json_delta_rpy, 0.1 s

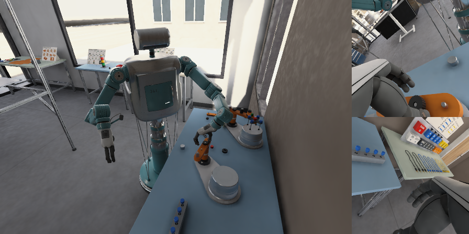R 450 -394 253, 0 0 -100, 98 -20 0, 59, tips 15 10 124, 21 84 125, 4 84 126. L 503 115 170, 0 0 -100, 40 92 0, 51, tips 19 -12 125, 21 -78 126, 4 -78 125. Base. Camera 1155 -379 852, -77 37 -53, 45 89 -3

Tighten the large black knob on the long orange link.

{"right": {"grip": 0.62}, "left": {"position": {"x": 0.7, "y": 4.4, "z": 0.8}, "grip": 0.55, "thumb": {"thumb_x": -1.0, "thumb_y": -0.5, "thumb_z": 0.3}}}
